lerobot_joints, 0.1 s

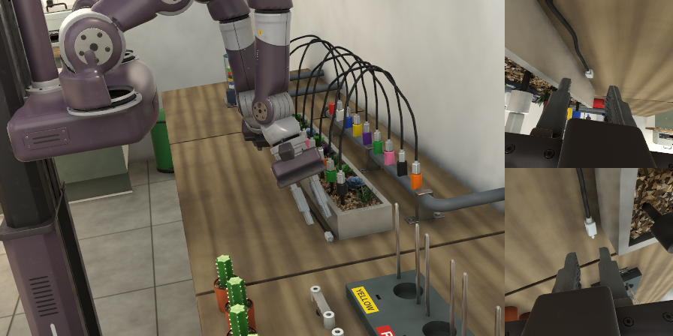R joints -7 62 8 116 61 -31 -139, 412 -246 59, 21 -43 -88, 97 0 23, 25. L joints -31 50 44 80 -72 47 -8, 407 163 69, 23 67 -71, -95 33 0, 42. Torso joints 831. Base. Camera 161 -1255 589, 13 92 -37, 98 -18 -12
{"right_j1.pos": -7.1, "right_j2.pos": 62.4, "right_j3.pos": 7.9, "right_j4.pos": 116.2, "right_j5.pos": 60.6, "right_j6.pos": -31.0, "right_j7.pos": -138.8, "right_grip.pos": 26, "left_j1.pos": -30.8, "left_j2.pos": 49.7, "left_j3.pos": 43.8, "left_j4.pos": 80.2, "left_j5.pos": -72.4, "left_j6.pos": 46.7, "left_j7.pos": -8.4, "left_grip.pos": 44, "t1.pos": 831.4, "forward.pos": 0.0, "left.pos": 0.0, "turn_left.pos": 0.0}

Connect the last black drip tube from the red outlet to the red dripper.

{"right_j1.pos": -7.2, "right_j2.pos": 63.1, "right_j3.pos": 7.8, "right_j4.pos": 115.4, "right_j5.pos": 60.8, "right_j6.pos": -30.9, "right_j7.pos": -138.9, "right_grip.pos": 26, "left_j1.pos": -30.7, "left_j2.pos": 49.7, "left_j3.pos": 43.8, "left_j4.pos": 80.2, "left_j5.pos": -72.5, "left_j6.pos": 46.7, "left_j7.pos": -8.4, "left_grip.pos": 44, "t1.pos": 831.4, "forward.pos": 0.0, "left.pos": 0.0, "turn_left.pos": 0.0}
